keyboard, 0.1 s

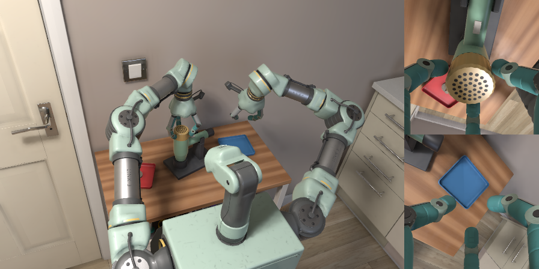R 193 755 994, -10 88 46, 83 -18 53, 42, tips 0 -29 147, 25 14 146, -25 14 147. L -24 812 949, 0 100 0, 97 0 -25, 56, tips 0 34 146, 30 -21 147, -33 -16 146. Base. Camera 1821, 4 66 75, 100 -6 0

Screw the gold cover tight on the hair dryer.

L> r11 s2 i2 z29 thumb 0 7 0 index 7 -2 0 middle -5 -4 0
